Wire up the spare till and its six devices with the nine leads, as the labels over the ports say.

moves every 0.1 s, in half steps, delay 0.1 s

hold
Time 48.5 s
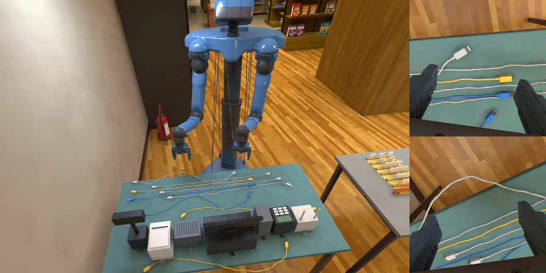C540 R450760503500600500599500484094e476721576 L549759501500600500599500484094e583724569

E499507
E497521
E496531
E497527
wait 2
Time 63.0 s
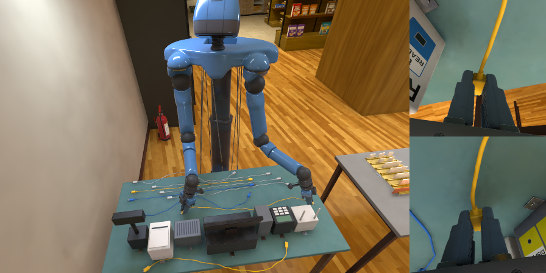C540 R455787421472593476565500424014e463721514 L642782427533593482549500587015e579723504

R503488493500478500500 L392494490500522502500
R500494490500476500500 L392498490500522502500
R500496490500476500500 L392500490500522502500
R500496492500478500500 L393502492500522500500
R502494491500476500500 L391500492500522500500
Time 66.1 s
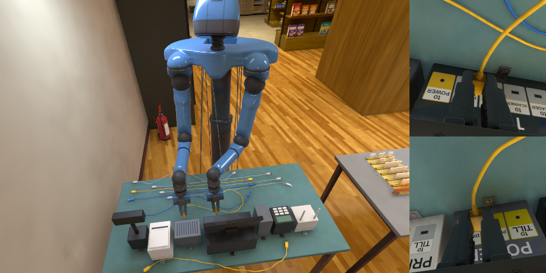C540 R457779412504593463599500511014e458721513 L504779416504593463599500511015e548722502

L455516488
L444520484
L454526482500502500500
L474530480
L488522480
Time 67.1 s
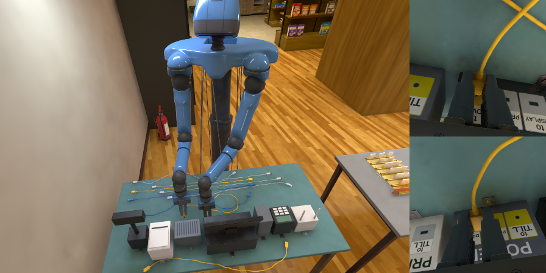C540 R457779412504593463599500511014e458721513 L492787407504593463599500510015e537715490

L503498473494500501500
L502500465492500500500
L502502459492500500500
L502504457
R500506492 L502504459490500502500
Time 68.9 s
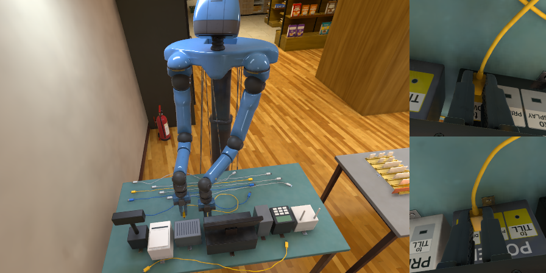C540 R458779411504593463599500511014e458721513 L492787406504593463599500511015e537714489

hold
L498498502500500500514
hold
hold
hold
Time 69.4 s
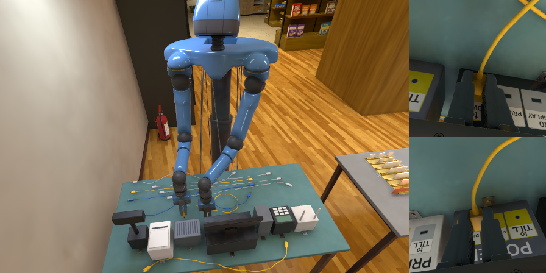C540 R458779411504593463599500511014e458721513 L492787406504593463599500511018e537714489

hold
hold
hold
L502500500
hold
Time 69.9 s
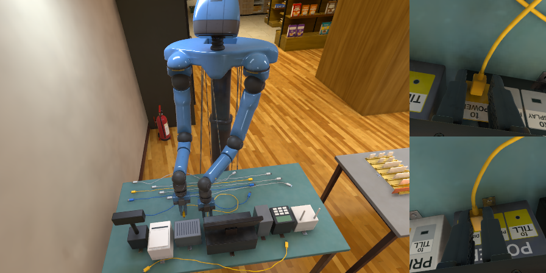C540 R457779412504593463599500511014e458721513 L492787406504593463599500511029e537714489

L502500500
hold
hold
hold
L499488506
L501474514
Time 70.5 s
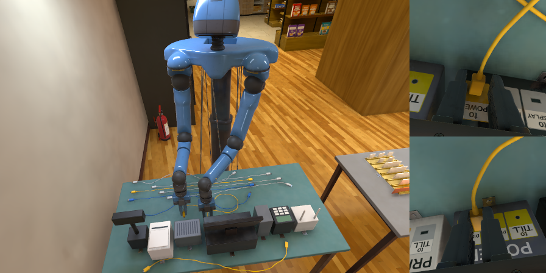C540 R457779412504593463599500511014e458721513 L492787406504593463599500511029e537714489

L504458524
L514448532
L541458533
L565476531
L568488524
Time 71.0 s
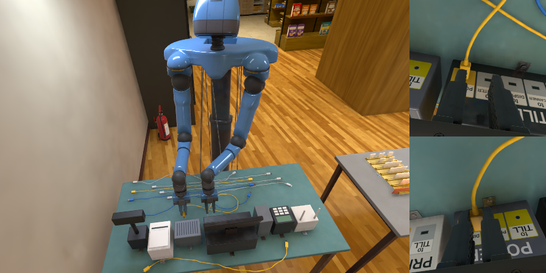C540 R457779412504593463599500511014e458721513 L498776413504593463599500510029e543719497

L556492518
L539496511
R502500500 L524498508
R512504500
R528508499 L502500502
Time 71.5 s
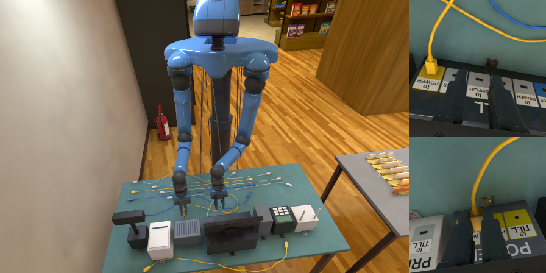C540 R458779412504593463599500511014e458721513 L509775417504593463599500511029e551723505

R548512497
R560518495
R555524492
R541528488
R521524484
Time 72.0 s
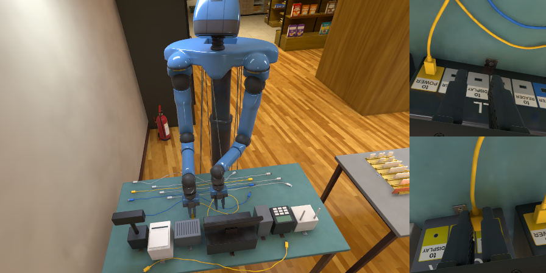C540 R471784410504593463599500511014e461720511 L510775417504593463599500511029e552723505

R509514482
R503506483
R501500486
R501496486
R501496484
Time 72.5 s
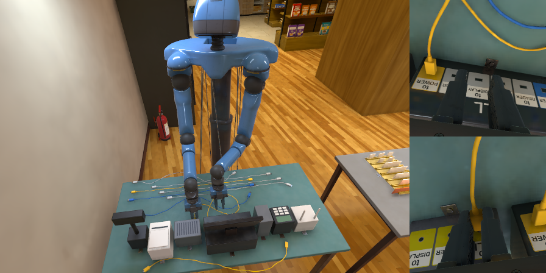C540 R473787406504593463599500511014e463717506 L510775417504593463599500511029e552723505

R502496477496500499500
R505498471494500499500
R503500465492500500500
R505502460
R504502467492500500500
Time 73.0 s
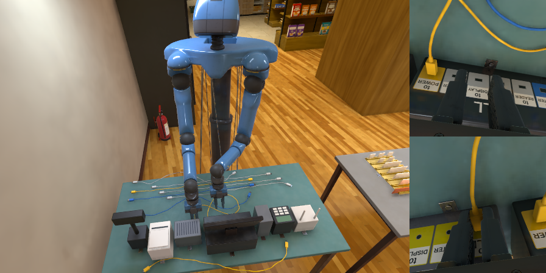C540 R473787404504593463599500511014e463715502 L509774418504592462599500511029e551723505

hold
hold
hold
R504502467
L500506490
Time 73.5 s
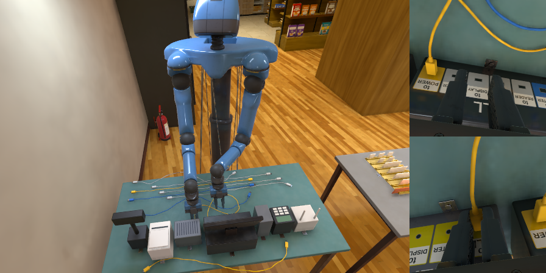C540 R473787404504593463599500511014e463715502 L509774418504592462599500511029e552723505

L501508486
L501508484
L499508486
hold
hold
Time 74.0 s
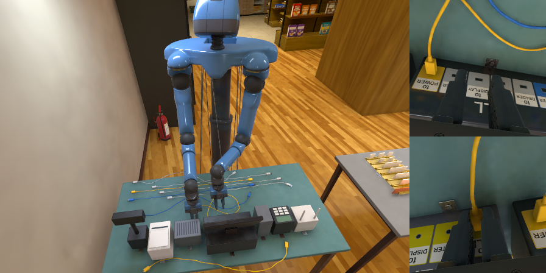C540 R473787404504593463599500511014e463715501 L509775417504592462599500511029e551723505

R505504462
R504504458
hold
R505504460
R505502471494500499500
R503500485498500498500
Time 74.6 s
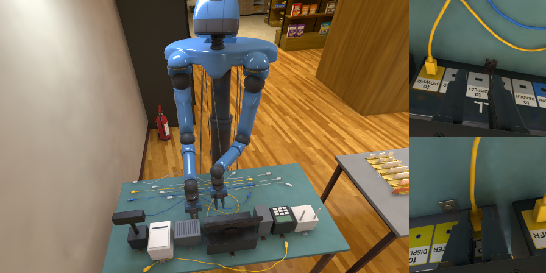C540 R473787404504593463599500511014e463715501 L509774417504592462599500511029e551723505

R501500496
R502498502500500500500
R502498502 L502498500
R502498502
hold
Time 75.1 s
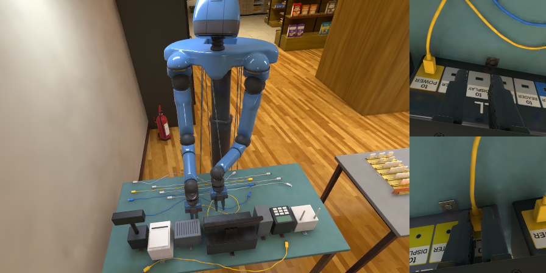C540 R473787404504593463599500511014e463716503 L510775415504593463599500511029e551723504

hold
R503498504500500498514
hold
R501498504
hold
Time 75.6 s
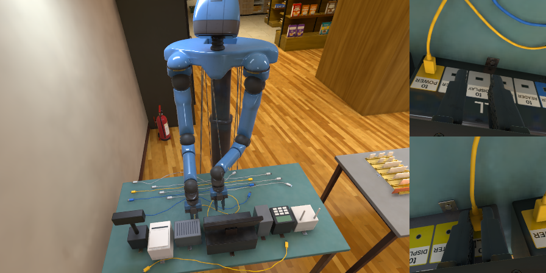C540 R473787404504593463599500510014e463716503 L510775416504593463599500511029e551723504

hold
hold
hold
hold
R499488506 L502500502500494500500
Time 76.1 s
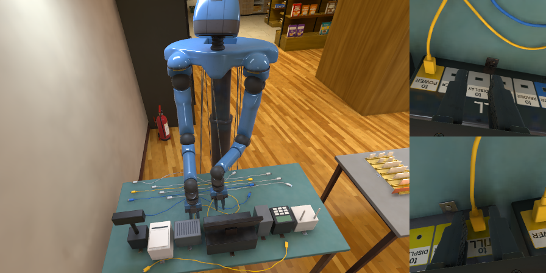C540 R473787404504593463599500510028e463716504 L510775416504593463599500511029e551723505

R499474514 L505500505500488500500
R493458526500502500500 L508502509500480500500
R482450534500506500500 L512502510500472500500
R460466536500516500500 L514502512500466500500
R439486534500526500500 L514504512500464500500
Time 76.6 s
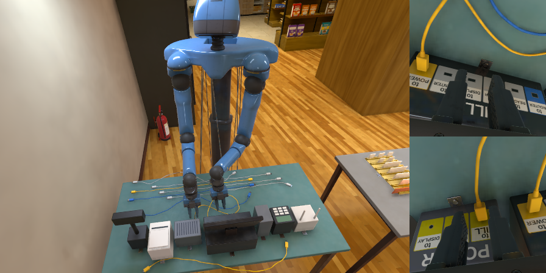C540 R471779409504593463600500508028e462720510 L511776417510593464597500525029e551723504

R427498534500532500500 L514504512500464500500
R427502532500534502500 L514504512500464500500
R429504532500532502500 L515504513500464500500
R427502532500532500500 L517504515500464500500
R427502534502532500500 L515502513500464500500
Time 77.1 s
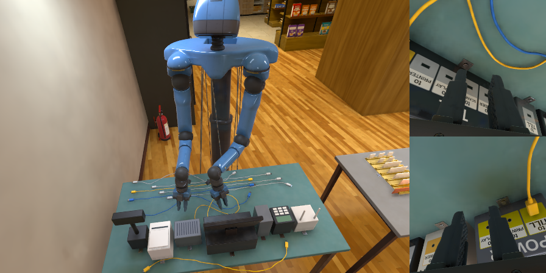C540 R453777418493593463598500480028e458723520 L515777420521593469582500557029e549723504

R429502534500532500500 L513502514500464500500
R429504534500532500500 L515504513500464500500
R429504532500534502500 L515504513500464500500
R429502532500534502500 L515502513500464500500
R429502534500532500500 L513502514500464500500
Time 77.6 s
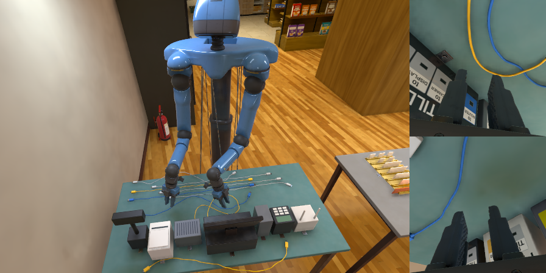C540 R433778427482593468587500451028e456724525 L520778424530593478558500582029e548722502

R427502534500532500500 L513504514500464500500
R427504534500532500500 L513504516500464500500
R429504534500532502500 L513504516502464500500
R429502536500532502500 L513504514502464500500
R429502534500532500500 L513502514500464500500
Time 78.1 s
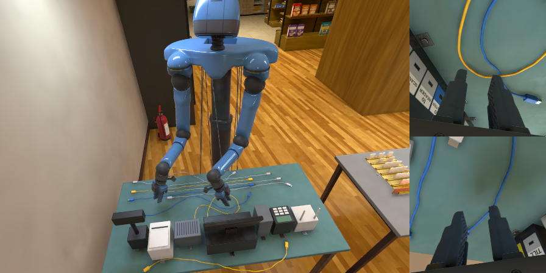C540 R413779437473593475568500426028e453725528 L523779428536593490526500596029e547721500

R429502534500532500500 L513502514500464500500
R431502533500532502500 L513504514500466500500
R431502533500534502500 L513504514500464500500
R429502536500534500500 L513504514500464500500
R429502536502532500500 L511502514500464500500
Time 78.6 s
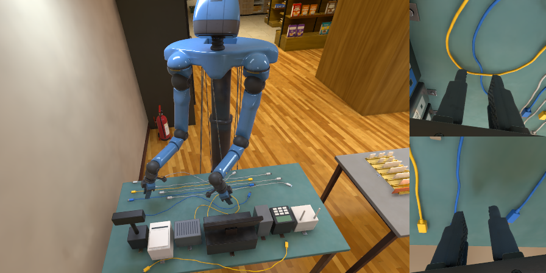C540 R393780446466593484542500409028e449724527 L527780432537593503492500600029e548721498

R431502535502532500500 L509502515500464500500
R431502535500532502500 L511504514500464500500
R431502535500532502500 L511504514500464500500
R431502535500532500500 L511504516500464500500
R433500533500530500500 L511502514500466500500
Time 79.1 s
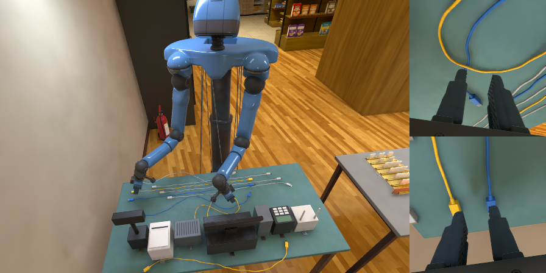C540 R374781456463593496512500401028e442722523 L530781436534593515458500591029e549720496

R437502532500530500500 L508502513500466500500
R448502526500526502500 L508502513500470500500
R459500522500520502500 L508504511500476500500
R472500515500514500500 L505502507500484500500
R481498510500508500500 L503500504500490500500
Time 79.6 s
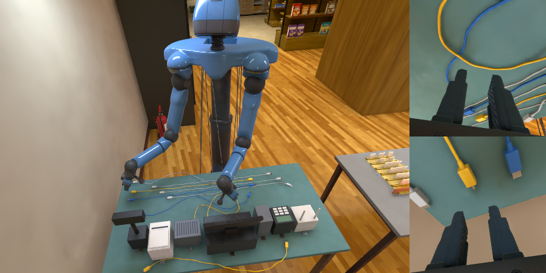C540 R358782464463593505486500401028e434719519 L532782439528593525433500575029e551721497

L502500502500494500500
hold
R500500500
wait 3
L498498502
L499496506
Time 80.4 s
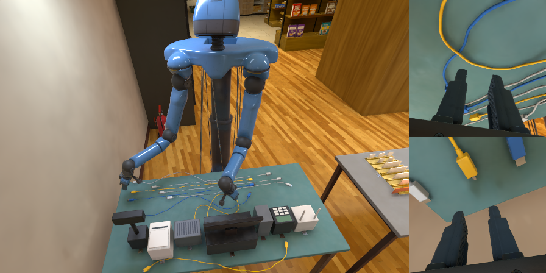C540 R355782465463593507482500402028e432718518 L533782440527593526429500571029e551721496

L500496508
hold
L498498502
hold
hold
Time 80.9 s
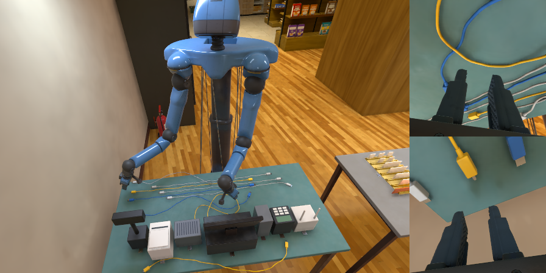C540 R355782465463593507483500402028e432718518 L532782441527593526430500571029e551721498

hold
B500499506
B500497521
B500495539
L502500500 B500493553
B501492560
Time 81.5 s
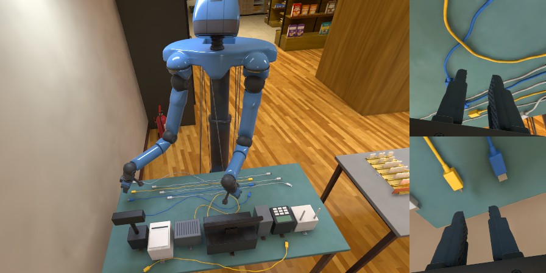C540 R360782456463593504489500401028e434718513 L538781443525593528425500566029e554721500

B501492562
B501493556
B500494546
B500496530
B500499513
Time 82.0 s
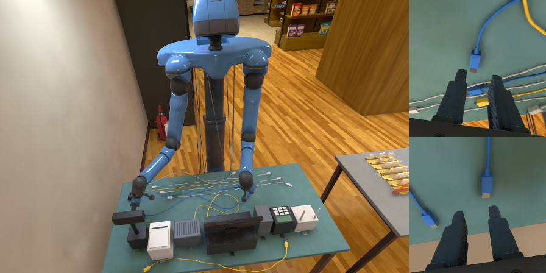C540 R381782425463593496510500401028e440718497 L558782450518593532413500549029e561721510

hold
hold
hold
hold
R500506500500506500492 L500512500500500500492
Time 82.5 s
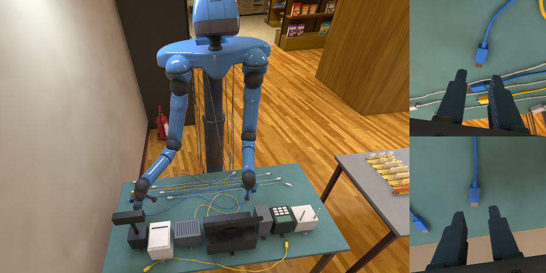C540 R384782422463593495512500401028e442718495 L560782451518593533412500547029e561721511

R498514502500512500500 L500524500
R496524502500518500500 L498532500
R496532502500524500500 L498536500
R496540500500524500500 L498538500500502500500
R498542500500518500500 L498536500
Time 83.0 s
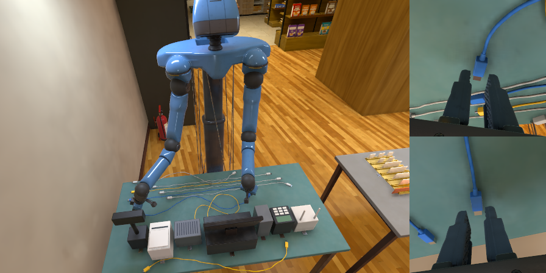C540 R383788422463593501497500400020e440716492 L560789451518593533412500547021e561721510

R500536502 L498530500
R500526502500502500500 L500520500
R500512500 L500508500
L500502500
hold
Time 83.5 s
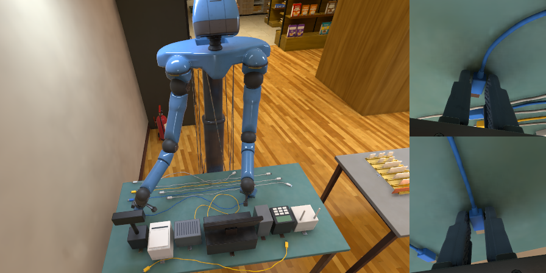C540 R382795422463593504491500400020e438713487 L559795451518593533412500548021e561720508

R500500500500500500480 L500500502500500500480
R500500500
hold
hold
hold
hold
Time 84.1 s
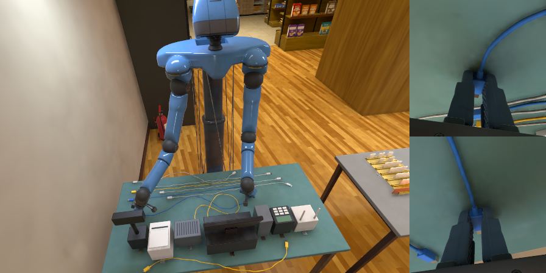C540 R383795422463593504491500400014e438713487 L559795451518593533412500548015e561720508

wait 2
R502488502 L498482500
R506476505 L498462498500502500500
R509462505 L504446496500510500500
R515450506500498500500 L513438495500518500500
R534448506500490500500 L525452495500528500500
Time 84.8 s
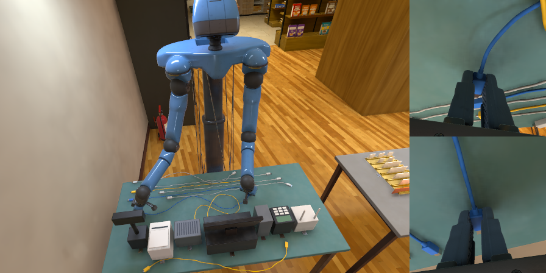C540 R383792423463593504491500400014e440715490 L559790451519593532413500549015e561721510

R552452504500484500500 L535474492502534500500
R566466502500478500500 L541486491502536500500
R575482498500474500500 L542490489500538500500
R579492497500472500500 L540494488500538498500
R579496497500472500500 L539496490500538498500
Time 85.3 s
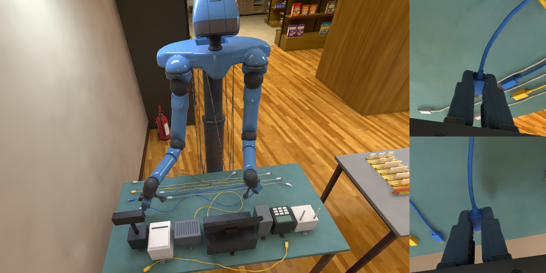C540 R396780423463593498505500400014e448721500 L567780448527593526431500572015e562722513

R579500495500472500500 L539498490498538500500
R579500495500472500500 L540498488498538500500
R579500497500472498500 L538498488500538500500
R579500499500470498500 L538500488500536500500
R579500497500472500500 L537500490500536500500
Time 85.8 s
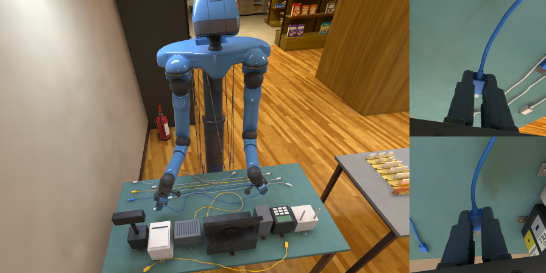C540 R420780422465593487534500406014e455724508 L579780445535593513465500594015e564723517

R579500497500472500500 L537498490500538500500
R579498497500472500500 L538498488500538500500
R581498497500472498500 L538500488500538498500
R581500497500472498500 L536498488500538498500
R581500497500472500500 L536498488500538500500
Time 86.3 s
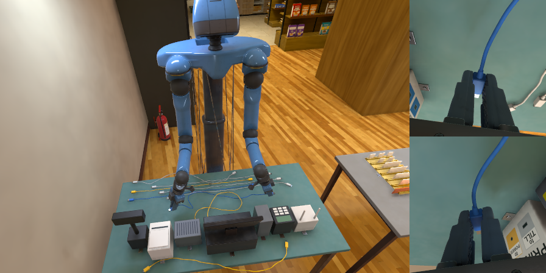C540 R443779421469593478558500419014e459725514 L590780442537593500500500600015e566724522

R579500497500472500500 L538498488498538500500
R579500497500472498500 L535498490498538500500
R581498499500472498500 L535500490500536500500
R581498499500470500500 L536498488500536500500
R581500497500470500500 L535498490500538500500
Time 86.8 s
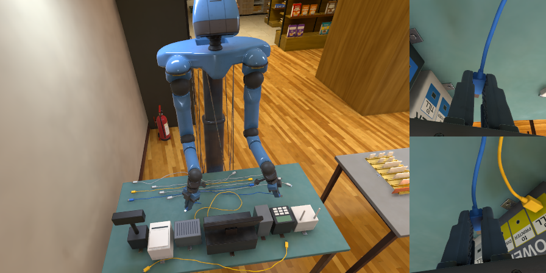C540 R465779421476593471578500437014e462725516 L600779439535593487535500594015e568725526

R581500497500472498500 L535498490500538500500
R581498497500472498500 L535500490500538498500
R581498499500472500500 L534498488500538498500
R581500499500472500500 L533498490500538500500
R581500499500472498500 L533498490500538500500
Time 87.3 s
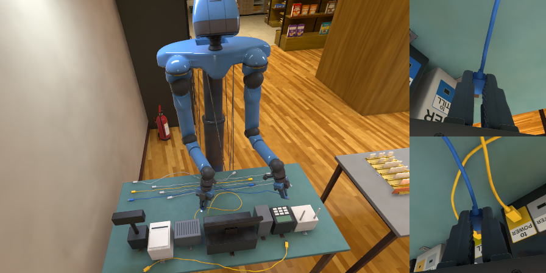C540 R487779420485593466592500461014e465725514 L610779435528593475566500575015e570725527

R581498497500472498500 L533500490500536500500
R581498499500472500500 L533500490500536500500
R581498499500472500500 L535498490500538500500
R581500499500472500500 L533498492500538500500
R577498499500472498500 L533498492500538500500
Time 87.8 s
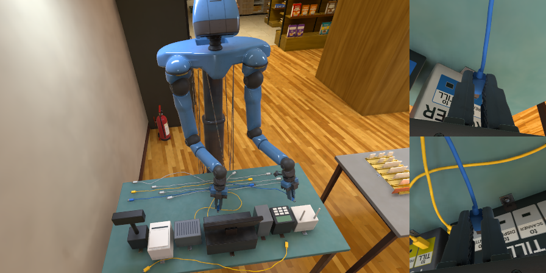C540 R508779420493593463599501484014e471724510 L618779433519593467587500550015e574724524

R568498500500476498500 L533498492500536498500
R554498500500480500500 L527498493500532498500
R544498501500484500500 L521498494500526500500
R530500501500490498500 L517498496500518500500
R518498500500494498500 L510498497500512500500
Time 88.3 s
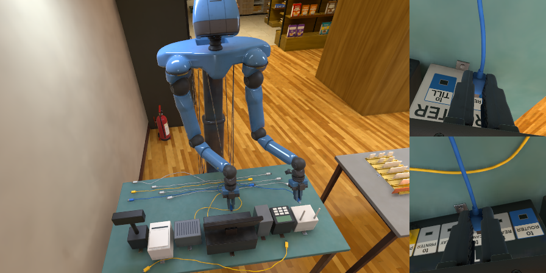C540 R527779420503593463600500508014e477721505 L627779430506593463599500517015e580723519

R508498499500496500500
R502500500
L500498500
hold
R502500500 L498500500
R514504500 L484504496
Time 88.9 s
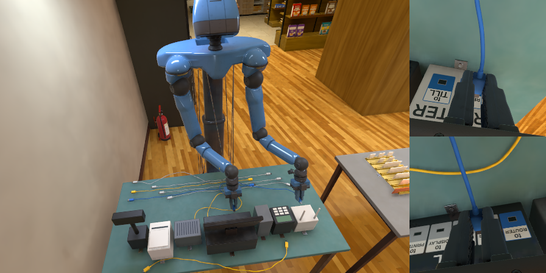C540 R530779420504593463599500511014e478721504 L628779430504593463599500511015e581722518

R532510498 L469510492
R551518494 L451520484500502500500
R559526491 L442526479
R546530487 L458530477
R524528481 L480530478
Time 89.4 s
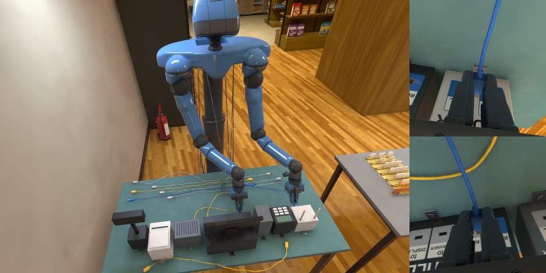C540 R540783419504593463599500511014e485717499 L619783427504593463599500511015e578723519

R510518481 L494518479
R502504482 L498506482
R500498484 L500496482
R500496482 L502494484
R502496480498500500500 L502496480
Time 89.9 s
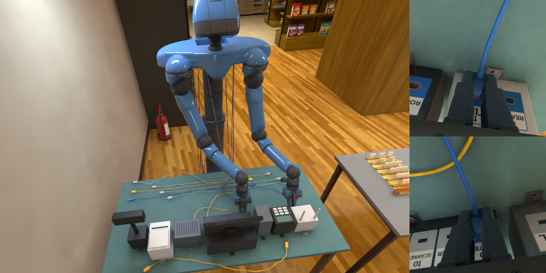C540 R543787414504593463599500511014e490713494 L616787421504593463599500511015e579721514

R503498474 L503498474496500500500
R503500472496500500500 L503500470
R504504466 L504504466
R504506464 L504506466496500500500
R505510458494500497500 L505510460494500499500
